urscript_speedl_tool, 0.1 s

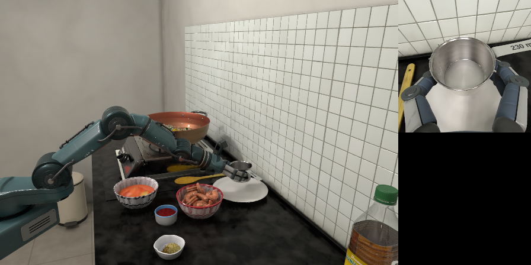R 144 457 979, 89 42 18, 20 0 -98, 68, tips 0 -43 122, 10 40 123, -10 38 123. Camera 536, 0 30 95, 100 0 0

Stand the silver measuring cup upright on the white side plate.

speedl(in_tool([-0.070, -0.002, 0.033, -0.15, 0.00, 0.06]), a=5)
rq_move(127)
set_thumb([0.000, 0.000, 0.000])
set_index([0.000, 0.000, 0.000])
set_middle([0.000, 0.000, 0.000])
